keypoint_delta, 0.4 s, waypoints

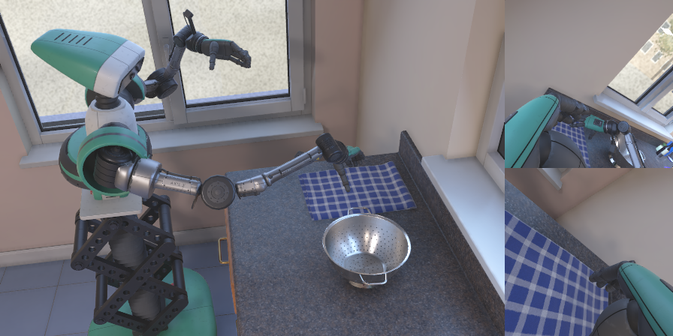R 230 1030 1287, 34 94 -4, 25 -5 97, 96, tips 15 -12 123, 21 106 124, 4 106 125, -13 107 122, -28 104 102. L -124 727 1508, 27 26 -93, -96 3 -27, 96, tips 15 12 123, 21 -106 124, 4 -106 125, -13 -107 122, -28 -104 102. Camera 1114, -4 60 80, 100 7 0

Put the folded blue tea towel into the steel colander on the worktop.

R498565520499500501499500501
